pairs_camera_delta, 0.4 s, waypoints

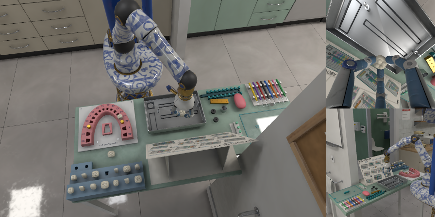R 93 19 1051, 0 50 87, 95 -26 15, 26, tips 0 -21 146, 18 11 146, -18 10 146. Base. Camera 1030, 0 -50 -87

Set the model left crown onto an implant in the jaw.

position x=-146 y=+10 z=-11 rotation rx=+0.3 ry=+1.9 rz=+5.2 grip=-15 thumb thumb_x=+0 thumb_y=+10 thumb_z=-4 index index_x=-12 index_y=-7 index_z=-6 middle middle_x=+12 middle_y=-7 middle_z=-6 | base forward=+0 left=+0 turn_left=+0.0
